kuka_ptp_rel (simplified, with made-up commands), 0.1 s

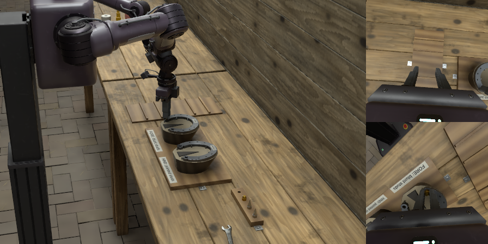R joints 96 -16 -123 78 -57 12 -143, 404 120 98, 0 0 -100, 52 85 0, 12. L joints 76 85 -93 120 -53 -23 -62, 459 348 169, 43 -1 -90, 0 -100 1, 44. Torso joints 862. Camera -25 -1727 1029, 23 86 -45, 97 -25 2

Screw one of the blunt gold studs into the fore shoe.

R: PTP_REL {A1 -0.45, A2 -0.10, A3 0.28, A4 -0.52, A5 -0.46, A6 -0.14, A7 1.57}
R: GRIP(0.0)
